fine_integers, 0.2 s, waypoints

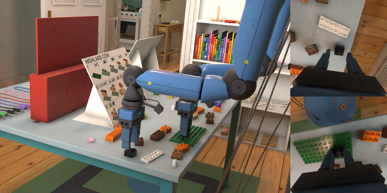R 318 50 36, 0 1 -100, -4 100 1, 31. L 425 286 47, 0 0 -100, -3 100 0, 52. Base. Camera -66 1207 520, 42 -86 -29, -89 -46 7
31762,5012,3601,-568,31377,114,3062,42528,28590,4704,526,-31381,-68,5160,0,0,0

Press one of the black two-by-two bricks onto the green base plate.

31737,5020,3624,-688,31444,114,29,42507,28610,4730,523,-31384,-56,5160,-24,-14,5
